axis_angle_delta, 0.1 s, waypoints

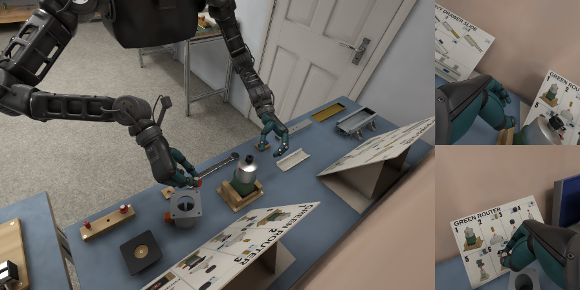R 599 -191 222, 41 60 -69, 83 -55 1, 2, tips 15 34 124, 16 56 125, 6 45 63, -10 43 56. L 590 114 153, 45 -76 -47, -86 -51 -1, 30, tips 15 -24 125, 21 -69 125, 4 -69 125, -12 -70 122. Camera 890 -379 695, -54 46 -71, 58 81 9

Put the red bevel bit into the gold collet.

right position: 0.0 5.3 1.8; rotation: -0.08 0.14 0.99 0.5; gripper: 0.0; thumb: 0.2 1.2 -0.4; index: 0.2 -1.1 -0.4; middle: 0.0 0.0 0.0; ring: 0.0 0.0 0.0
left position: 0.0 0.0 0.0; gripper: 2.9; thumb: 0.0 0.0 0.0; index: 0.0 0.0 0.0; middle: 0.0 0.1 0.0; ring: 0.0 0.0 0.0
